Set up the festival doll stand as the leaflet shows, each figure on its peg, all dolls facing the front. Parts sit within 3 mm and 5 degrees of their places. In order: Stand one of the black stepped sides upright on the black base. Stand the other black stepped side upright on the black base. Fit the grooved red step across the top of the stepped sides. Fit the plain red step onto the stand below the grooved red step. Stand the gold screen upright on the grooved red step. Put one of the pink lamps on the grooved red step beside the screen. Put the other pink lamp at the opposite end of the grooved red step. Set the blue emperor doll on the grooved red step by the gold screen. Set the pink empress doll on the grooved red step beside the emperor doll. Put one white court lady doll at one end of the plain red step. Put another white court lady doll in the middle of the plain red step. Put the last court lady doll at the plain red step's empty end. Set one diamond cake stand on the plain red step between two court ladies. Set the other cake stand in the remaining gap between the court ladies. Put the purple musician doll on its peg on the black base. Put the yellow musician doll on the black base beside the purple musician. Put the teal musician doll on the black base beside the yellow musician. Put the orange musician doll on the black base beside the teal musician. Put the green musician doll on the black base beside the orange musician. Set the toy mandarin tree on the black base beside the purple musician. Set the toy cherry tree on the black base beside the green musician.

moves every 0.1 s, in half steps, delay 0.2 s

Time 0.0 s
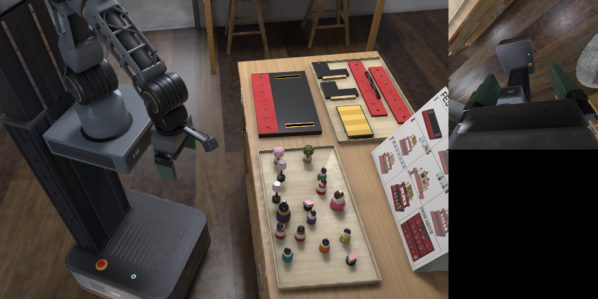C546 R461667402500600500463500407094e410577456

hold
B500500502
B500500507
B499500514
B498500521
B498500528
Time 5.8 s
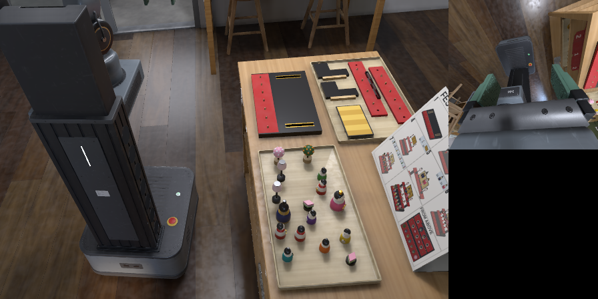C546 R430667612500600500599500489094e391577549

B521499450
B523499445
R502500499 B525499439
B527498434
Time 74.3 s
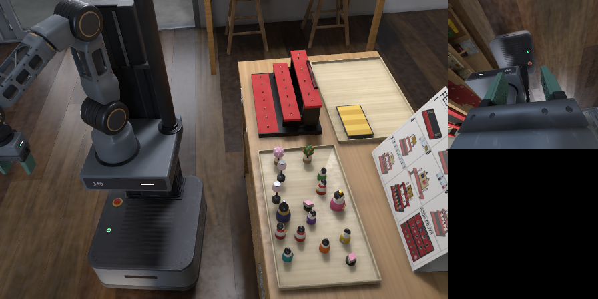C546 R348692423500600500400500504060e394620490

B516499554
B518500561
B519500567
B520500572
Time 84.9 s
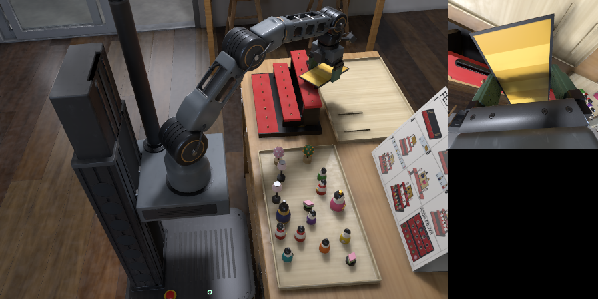C546 R571702532501600500574500433089e501643484

R460504519499426502500
R467506517500440500500
R477504514502456499500
R488504509500472500500
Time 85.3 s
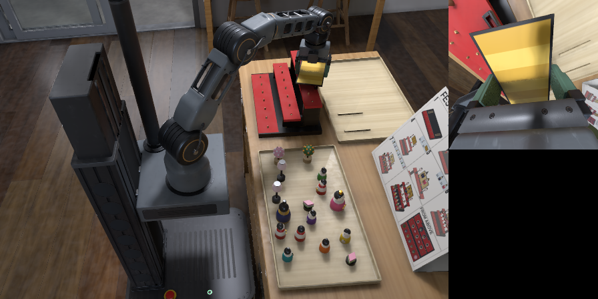C546 R563703536500600500598500478089e497640485

R493504504500486500500
R498506501
R500508500
R500510500
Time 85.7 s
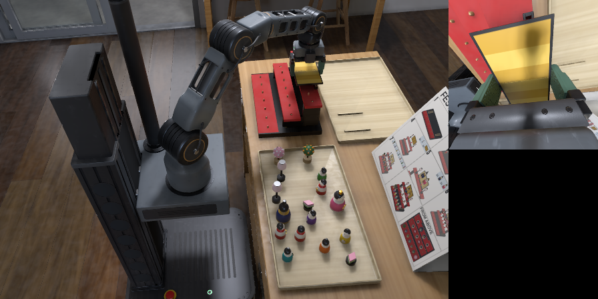C546 R559705538500600500600500503089e495639485

R500510500
hold
hold
R500502500498500501510
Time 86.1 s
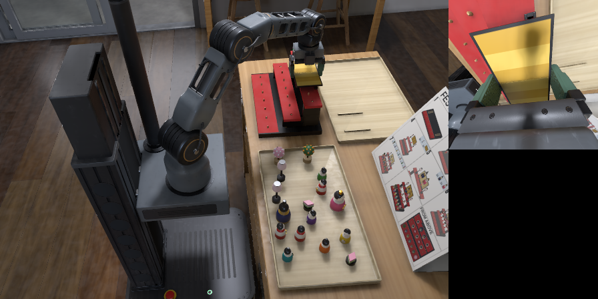C546 R559706538500600500600500502089e496639485

hold
hold
hold
hold
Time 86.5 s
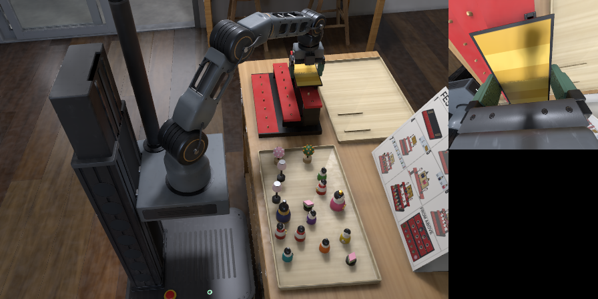C546 R559706538500600500600500502091e496639486

R499490498499500498500
R498480499500500494500
R494474500501500481500
R490472501501500465460
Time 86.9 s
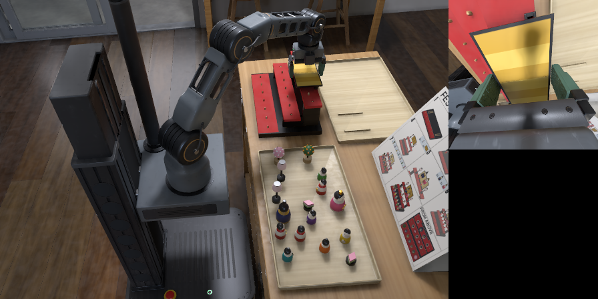C546 R559705538502600500600498502094e495638485

R484474500500500446460
R479478497501500434460
R477484498502500431460
R477488500501500434460
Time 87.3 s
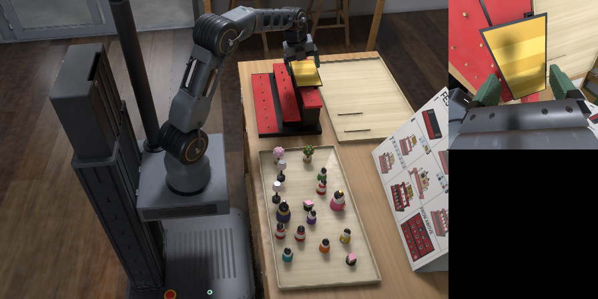C546 R556699538539592500592461502079e481629479

R477492500501500435460
R477498500501500435461
R477502500501500435500
R475508500500500432500
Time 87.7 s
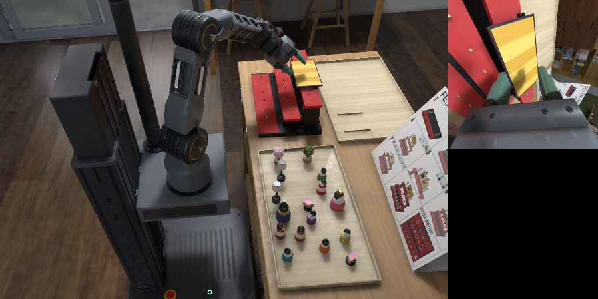C546 R551698538579562501562421501043e471625476

R471514500501500427500
R471520501503498435500
R478522502503498449500
R488522501502500468500
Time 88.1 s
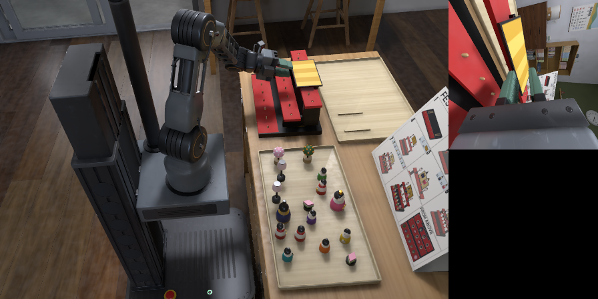C546 R545700538598521501521402501022e471628483

R494522500500500484500
R498514499500500494500
hold
hold
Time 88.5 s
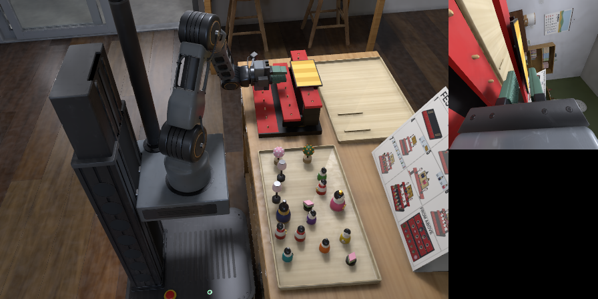C546 R542705538600500502500400500022e474635494

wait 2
R506500498
R512500499
R523498500499500498500
R531498500
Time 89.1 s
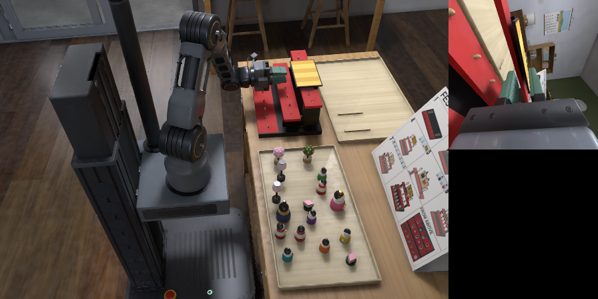C546 R543705538600500502500400500022e474635494

R533500499
R529500500
R521500501
R511500501
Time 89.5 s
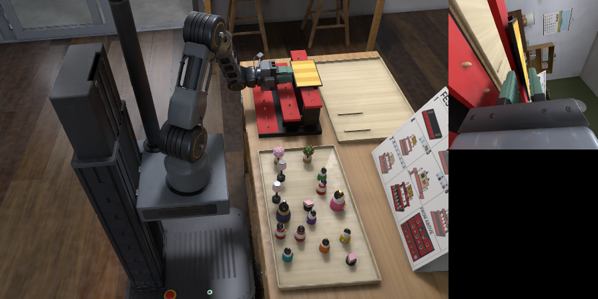C546 R549705538600499502499400500022e477636494

hold
R502500499502500499478
hold
hold
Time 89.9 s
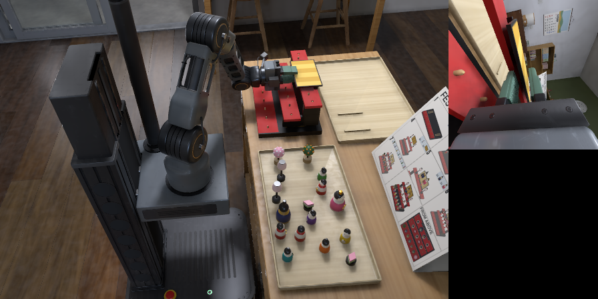C546 R552705538600499502499400500022e479636495

hold
hold
hold
R500498500
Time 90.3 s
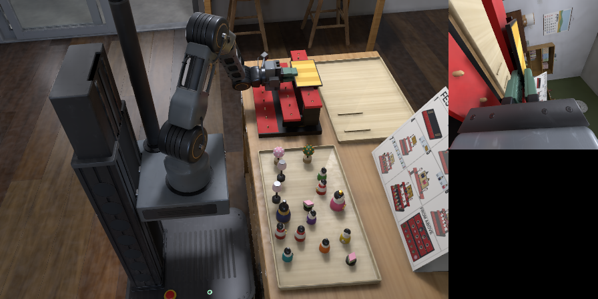C546 R552705538600499502499400499005e479636495

R499488498500502500500
R499476498504504501500
R504466499516512500500
R507460496527524501500
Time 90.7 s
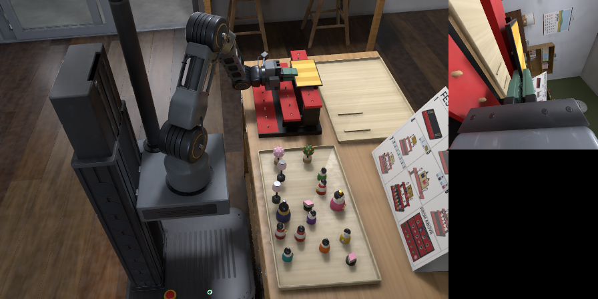C546 R552704538600499502499400499004e478636494

R511456495541538499500
R512454492555548498500
R512456492562552498500
R512456491565554497500
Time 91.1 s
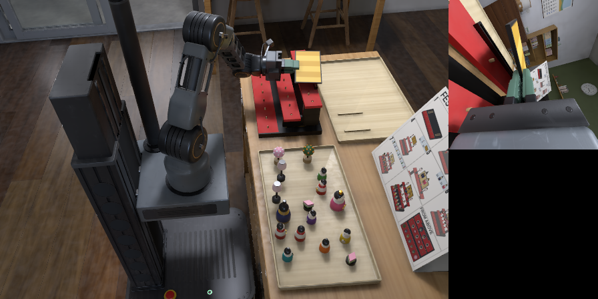C546 R554694537598501479496404474004e477635494

R512458492565556495500
R513460494565556495500
R511462495565556495500
R511462495563556495500
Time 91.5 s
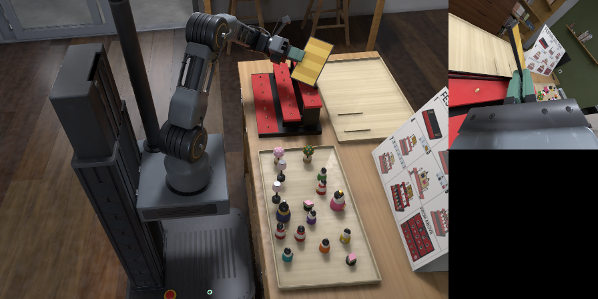C546 R556685535582519445474427436004e480638496

R512466497561554496500
R512472499561554496500
R511480501561554496500
R511490503559554496500
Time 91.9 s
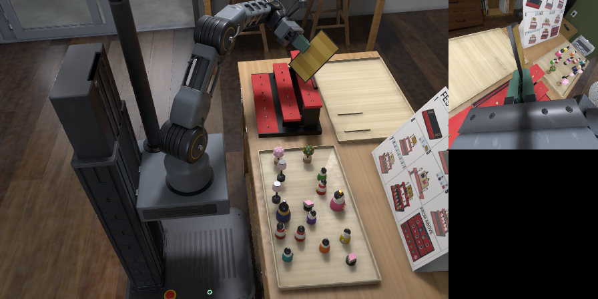C546 R559677534555548432442463427004e486643498

R511498503558554499500
R512502505556552501500
R510508506557550503500
R510512508555548506500
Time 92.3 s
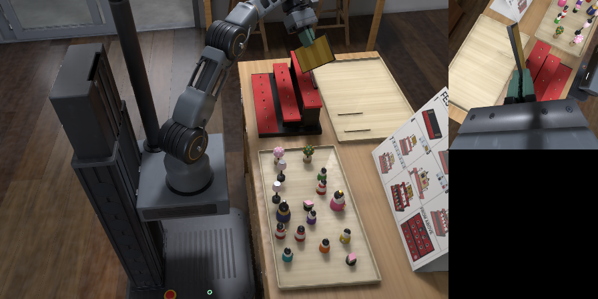C546 R561676535529577443415494448004e494648499

R512514507554546508500
R513518509550540509500
R508518508542532509500
R506518507531524506500
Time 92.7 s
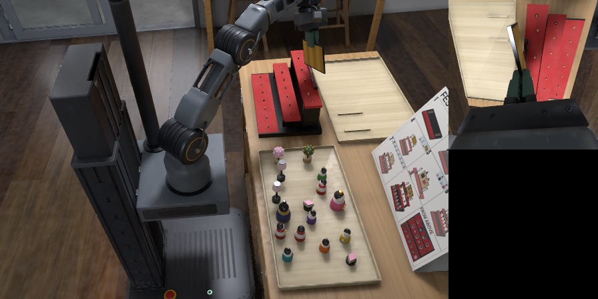C546 R563678537511594468403504478004e499648495

R505516503519514503500
R502512501509506502500
R500506500502502501500
hold
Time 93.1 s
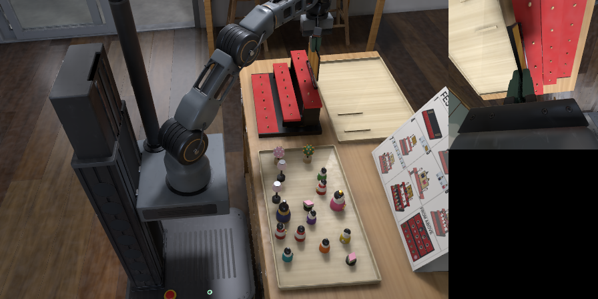C546 R565682538502600492400501498004e500644489

hold
hold
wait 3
R502502499498500501500
R502506499492500502500
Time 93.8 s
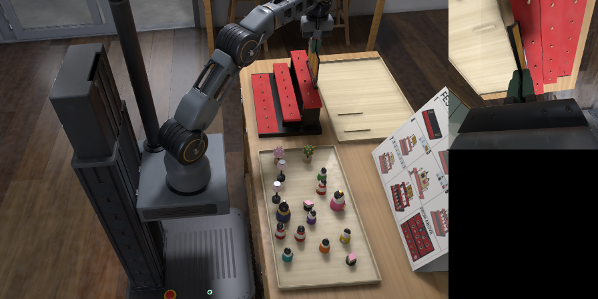C546 R565683538501600492400501498004e500644489

R502508501490500503500
R504510501
R502508499
R498504499
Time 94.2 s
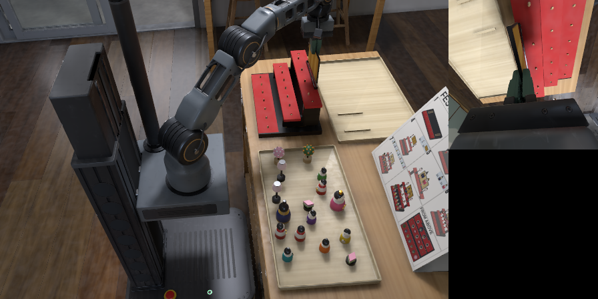C546 R565684539500599487400500498004e501647491

R494502500
R494502500
hold
R502500501
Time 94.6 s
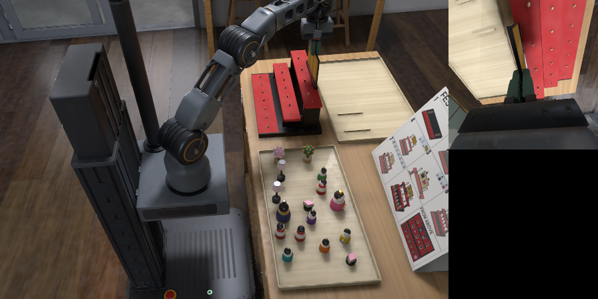C546 R565685538500599487400500498004e501647491

R504502501
R506502498
R502502501
R500504506
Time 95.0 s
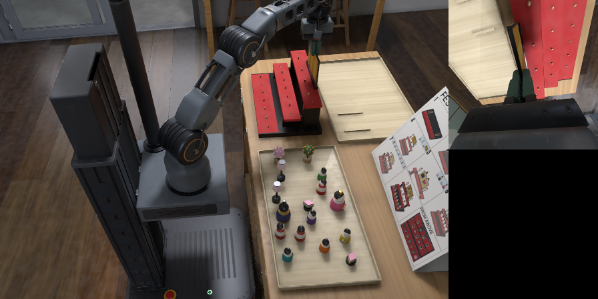C546 R565686538500599487400500498004e501647491

R496504509
R497504511
R500504508502498499500
R501506502506498500500
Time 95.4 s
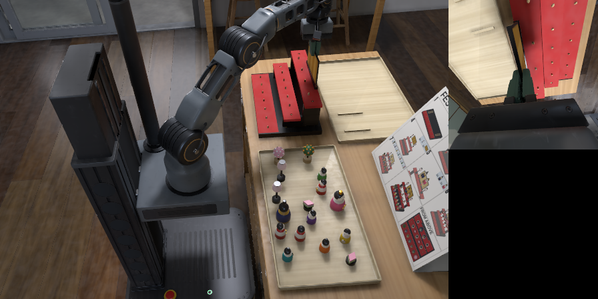C546 R565686540500599487400500499004e501648491

R498506494508500500500
R500504492508500500500
R500504494506500500500
R500506492
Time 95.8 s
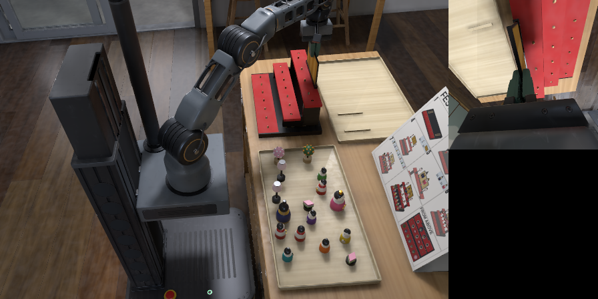C546 R565688540500600492400500498004e501646490

R500506494502500501500
R501502496
R499500498502500499500
hold
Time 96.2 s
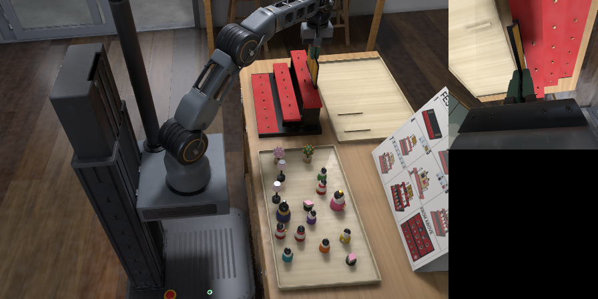C546 R565689539499600495400499498004e500644488

hold
R500500500500500500518
hold
hold
hold
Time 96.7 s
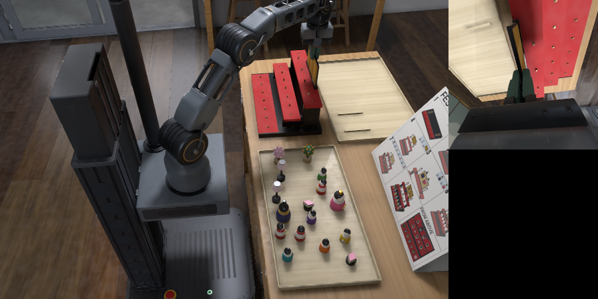C546 R565689538500600495400500498004e499643488

hold
hold
R500498500
R500486500
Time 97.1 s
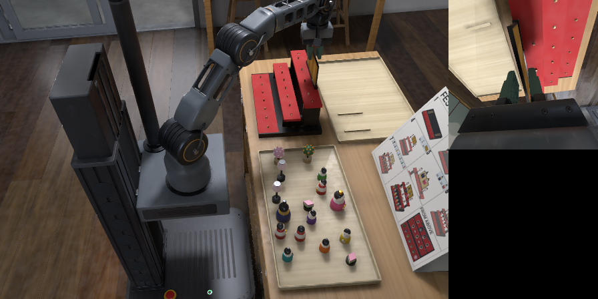C546 R565689538500600495400500498022e499643488

R500474500
R498468494
R496466486498498501500
R487472466498492501500
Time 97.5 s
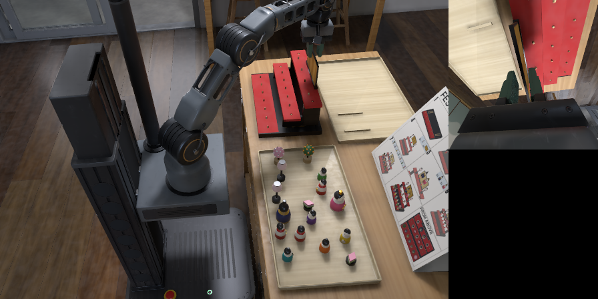C546 R565685538500600496400500498022e499643488

R477482444499488498522
R467490416499484498500
R460500397498480499500
R453510388498478499500
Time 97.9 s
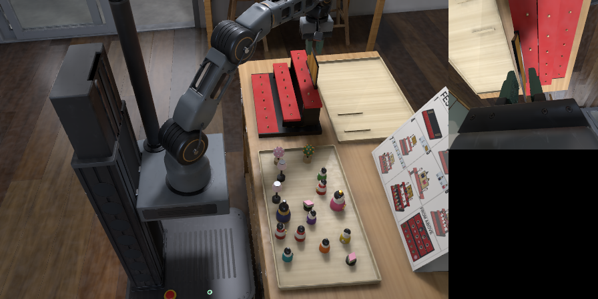C546 R562680531501600495400500493022e495637483

R452520384498476501500
R452534384498476501500
R452544384496478499500
R452548383496478499500
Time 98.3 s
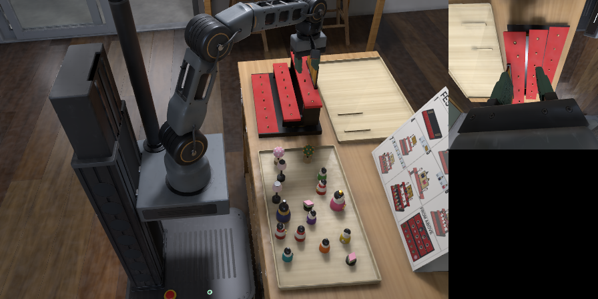C546 R551683504503600494403501474044e475623463

R452552383496476499500
R452554384496476501500
R452554384496476501500
R455554386496478499500
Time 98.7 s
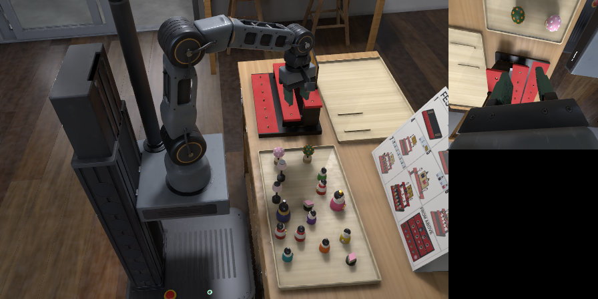C546 R542693482505600492409502459044e464621455

R457554394496480499500
R466552412496482501500
R475548432498486501500
R485542459498492501500
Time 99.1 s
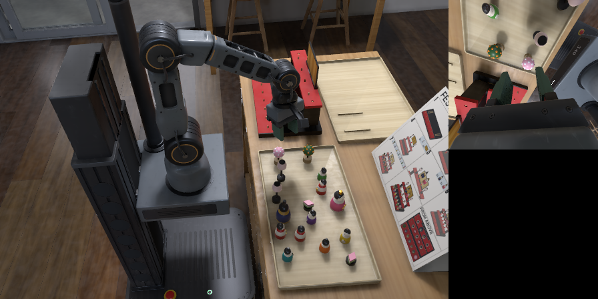C546 R531707455507599491418501443044e451620452

R493532481
R498518494
hold
hold
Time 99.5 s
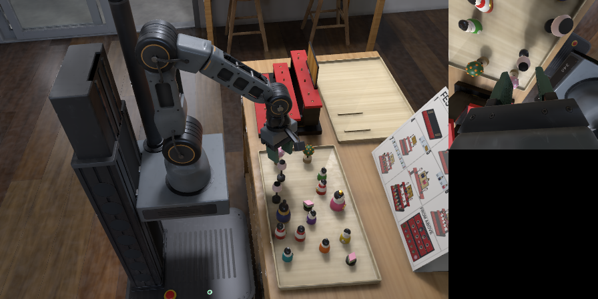C546 R528715447507599491421500439044e453620452

hold
hold
R502504499
R502510499
R499520498
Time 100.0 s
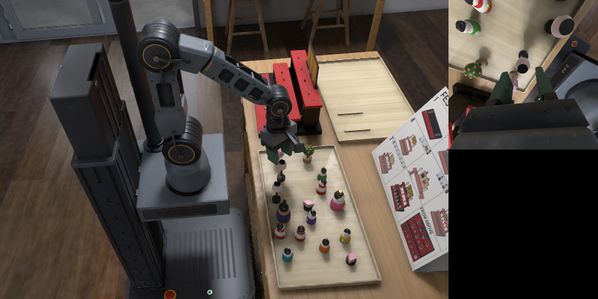C546 R528715447507599490421500439044e453620452

R499528496500498500500
R501534496
R503534497
R501526498
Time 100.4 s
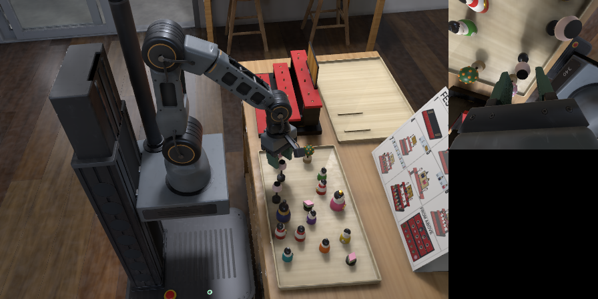C546 R528720446507599491421500438044e456620452

R499514498500500500478
hold
R500502500
hold
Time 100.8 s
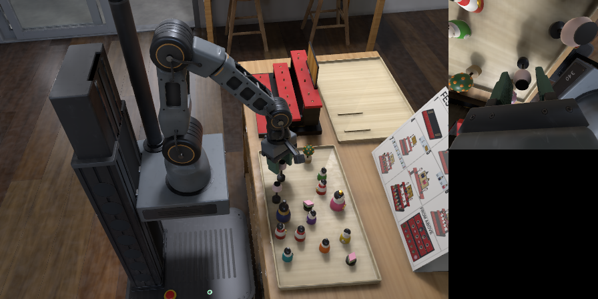C546 R528725446507599491421500438044e460620452

hold
hold
hold
hold
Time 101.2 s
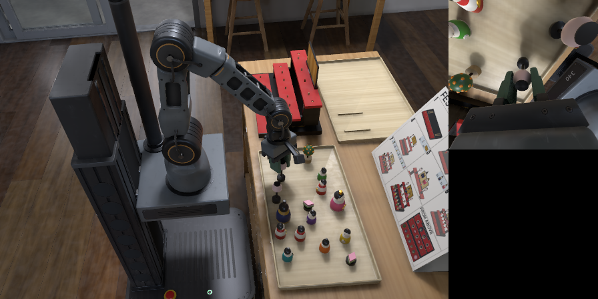C546 R528725446507599490421500438027e461620452

R500496500500500500493
R502482501500500500504
R507468504
R519454516500496500500
R535446530500490500500
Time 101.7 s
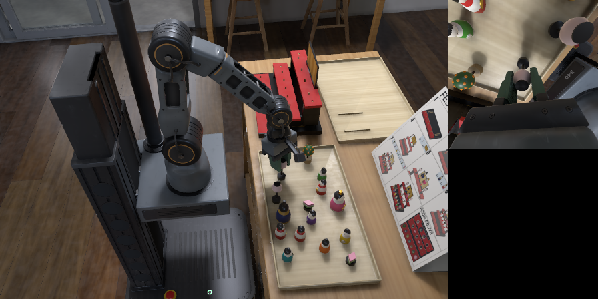C546 R529722446507599491421500438027e459620452

R551440550500484500500
R560438569500480500500
R561438589502478499500
R554440601502476501500
